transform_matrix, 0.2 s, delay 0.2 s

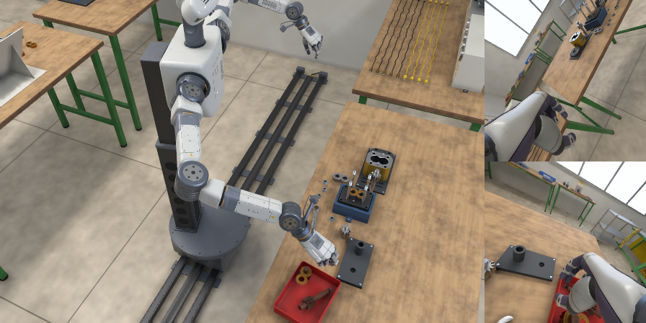R 596 -578 118, 14 15 -98, 87 -50 5, 26, tips 15 26 125, 24 67 125, 7 67 126, -10 40 66, -22 39 59. L 478 465 218, 14 15 -98, -78 62 -2, 19, tips 15 -23 124, 15 -71 125, 7 -44 74, -10 -41 66, -21 -40 59. Base. Camera 497 -1351 1372, -14 67 -73, 98 18 -3
right matrix: 0.479 0.867 0.137 0.596 0.856 -0.496 0.149 -0.578 0.197 0.046 -0.979 0.118; gripper: 0.026; thumb: 0.015 0.026 0.125; index: 0.024 0.067 0.125; middle: 0.007 0.067 0.126; ring: -0.010 0.040 0.066; little: -0.022 0.039 0.059
left matrix: -0.604 -0.784 0.145 0.478 -0.770 0.621 0.146 0.465 -0.205 -0.023 -0.979 0.218; gripper: 0.019; thumb: 0.015 -0.023 0.124; index: 0.015 -0.071 0.125; middle: 0.007 -0.044 0.074; ring: -0.010 -0.041 0.066; little: -0.021 -0.040 0.059
base: 0.000 0.000 0.000

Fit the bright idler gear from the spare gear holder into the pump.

right matrix: 0.349 0.936 0.050 0.642 0.936 -0.350 0.024 -0.479 0.040 0.039 -0.998 0.135; gripper: 0.027; middle: 0.007 0.068 0.125; little: -0.021 0.039 0.059
left matrix: -0.604 -0.784 0.145 0.478 -0.770 0.621 0.145 0.465 -0.204 -0.024 -0.979 0.218; thumb: 0.015 -0.024 0.124; index: 0.015 -0.070 0.125; little: -0.022 -0.040 0.059
